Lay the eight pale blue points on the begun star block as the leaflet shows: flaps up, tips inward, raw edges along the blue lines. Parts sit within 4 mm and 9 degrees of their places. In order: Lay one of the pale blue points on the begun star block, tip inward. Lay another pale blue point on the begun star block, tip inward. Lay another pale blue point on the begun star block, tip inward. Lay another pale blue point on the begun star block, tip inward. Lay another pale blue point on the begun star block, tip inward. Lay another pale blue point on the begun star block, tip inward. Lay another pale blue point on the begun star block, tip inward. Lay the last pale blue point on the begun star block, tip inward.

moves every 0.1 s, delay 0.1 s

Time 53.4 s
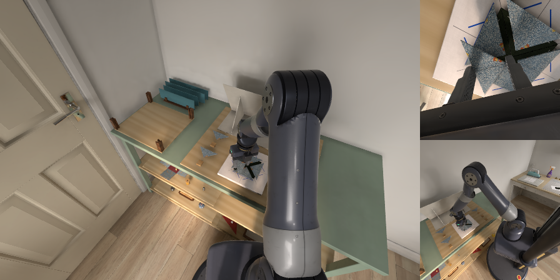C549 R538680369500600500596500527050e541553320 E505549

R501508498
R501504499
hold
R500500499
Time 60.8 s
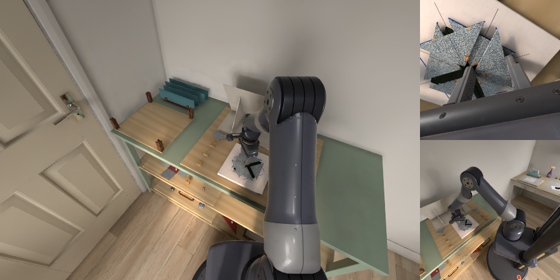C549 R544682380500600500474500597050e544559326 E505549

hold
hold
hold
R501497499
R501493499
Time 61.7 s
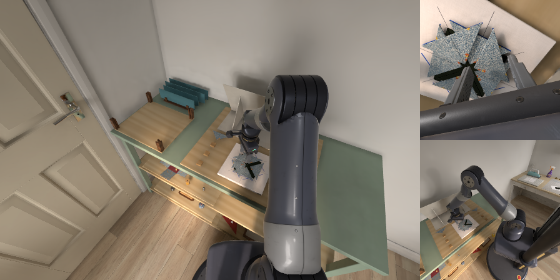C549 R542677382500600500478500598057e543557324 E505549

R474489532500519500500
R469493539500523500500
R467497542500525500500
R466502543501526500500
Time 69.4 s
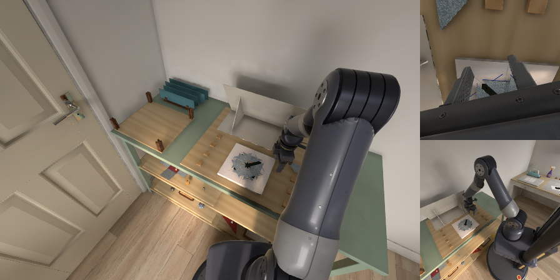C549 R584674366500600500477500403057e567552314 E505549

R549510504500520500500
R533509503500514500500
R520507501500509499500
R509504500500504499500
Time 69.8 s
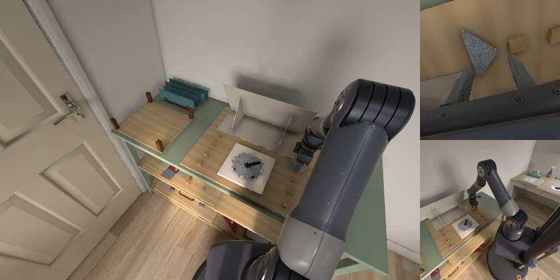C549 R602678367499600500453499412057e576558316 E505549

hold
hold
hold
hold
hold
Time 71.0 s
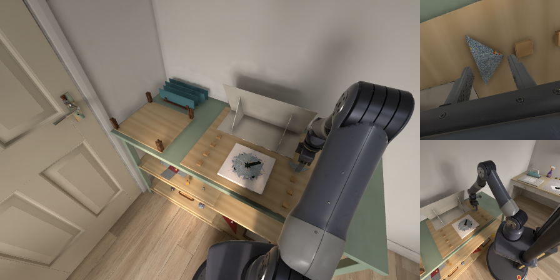C549 R603678368500600500451500413057e577559317 E505549

R499514499
R500510499
R500507499
R500504499
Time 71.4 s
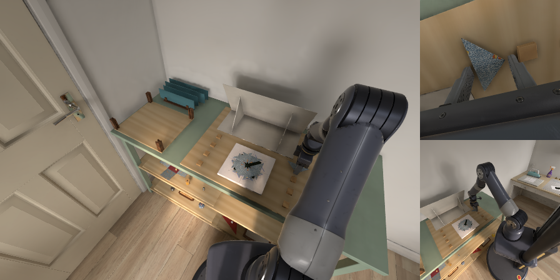C549 R603684368500600500451499413057e578561319 E505549

hold
hold
hold
R500499499500500500491
hold
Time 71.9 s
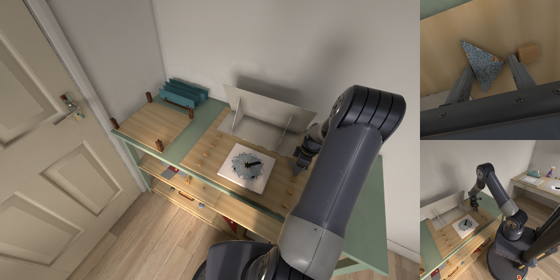C549 R603685368500600500451499413057e578562319 E505549

hold
hold
R500496500
R500491500501500500497
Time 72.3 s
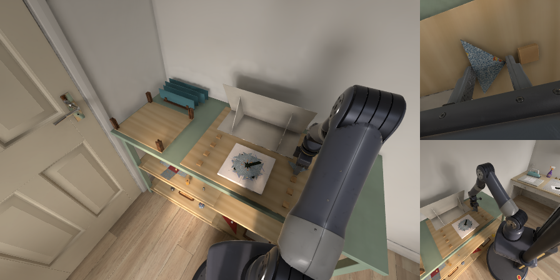C549 R603684368500600499451499413050e578561319 E505549

R497485500501501500500
R491482499500504500500
R480481501499509500500
R469483504500515500500
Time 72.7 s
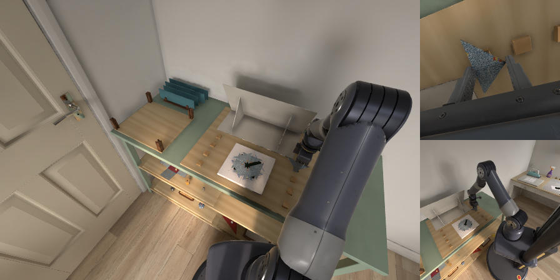C549 R600678368500600500447500415050e576558317 E505549

R458486506500519500500
R449491506500523500500
R446497506500525500500
R444502507500527500500
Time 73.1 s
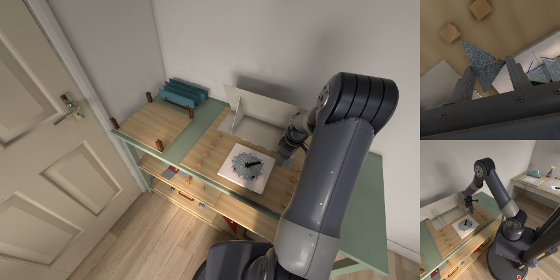C549 R578673371500600500421500439049e562552316 E505549

R448507507500525500500
R454511506500522500500
R465512504500517500500
R477510502500512500500
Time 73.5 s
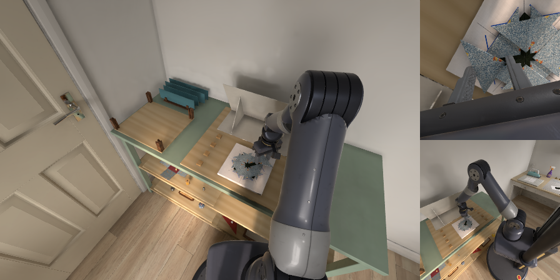C549 R558678373500600500406500467049e552554320 E505549

R488506500500507501500
R495502500
hold
hold
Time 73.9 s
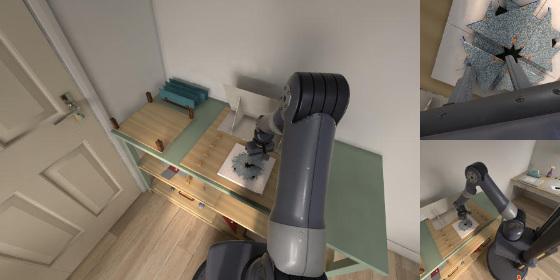C549 R555679374500600500404500473049e551555321 E505549

hold
hold
R501499499
R502499499
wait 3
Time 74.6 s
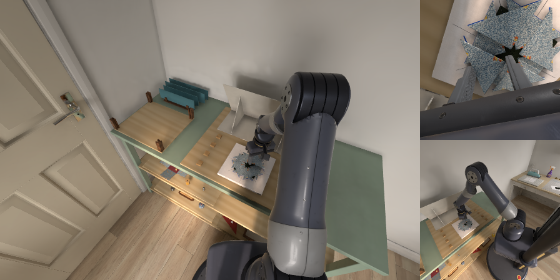C549 R555679374500600500404500473049e551555321 E505549

R500504499500499500500
R500509498500498500500
R501508499
R501504499
hold
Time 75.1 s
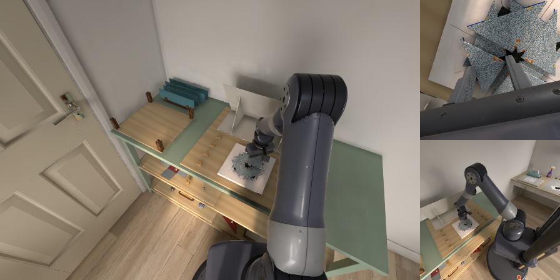C549 R555682374500600500404500471049e551556323 E505549

R500500499
R500500499
hold
R500499499500500500507
hold
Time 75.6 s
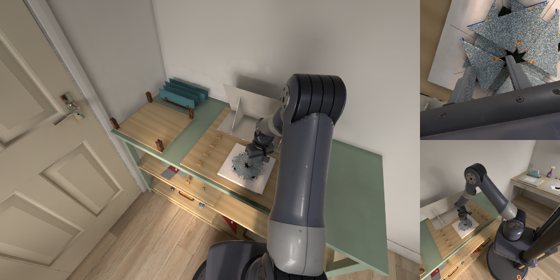C549 R555683374500600500404500471050e551557323 E505549

hold
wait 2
R500494499
R500488499
R499481499
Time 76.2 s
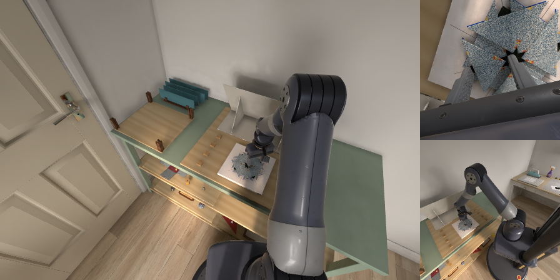C549 R555681374500600500404500471056e551555322 E505549

R498476500
R495469501
R493464502
R489460503
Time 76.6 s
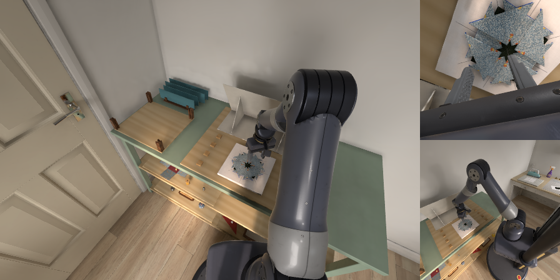C549 R554670374500600500404500471056e549549315 E505549

R486460504
R485463505
R485469505
R489478503
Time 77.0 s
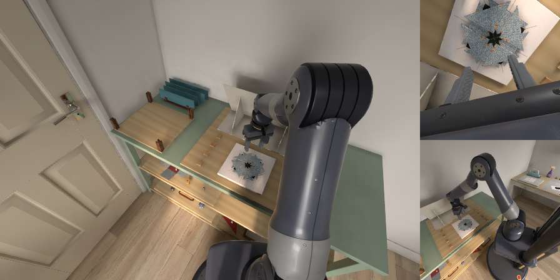C549 R548653376500600500404500471056e546543308 E505549

R493486501
R497493500
hold
hold
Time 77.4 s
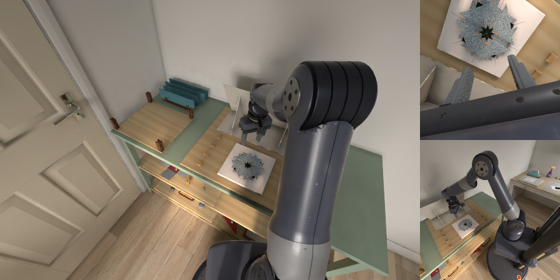C549 R545648377500600500404500471056e545543307 E505549

hold
hold
hold
hold
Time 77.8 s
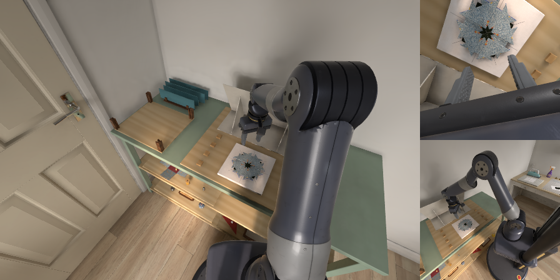C549 R545648377500600500404500471056e545543307 E505549

hold
hold
hold
hold
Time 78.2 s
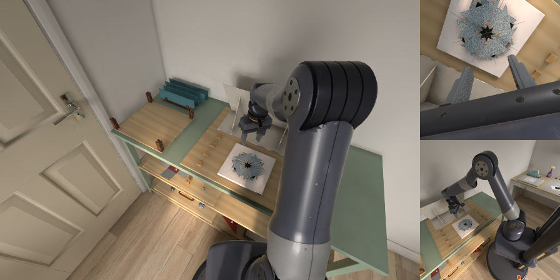C549 R545648377500600500404500471056e545543307 E505549

done
